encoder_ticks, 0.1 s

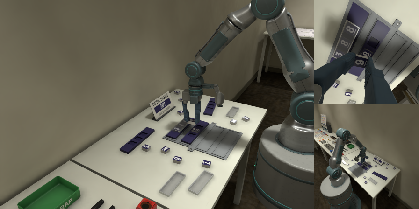R joints -9 24 120 6 41 -102, 458 87 78, -10 5 -99, -95 -29 8, 30. Torso joints 75. Base. Camera -31 1035 678, 54 -72 -44, -80 -60 -1
1941,2323,3409,2111,2516,890,30,75,0,0,2048

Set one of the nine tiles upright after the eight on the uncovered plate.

2006,2327,3452,2125,2468,930,21,75,0,0,2048
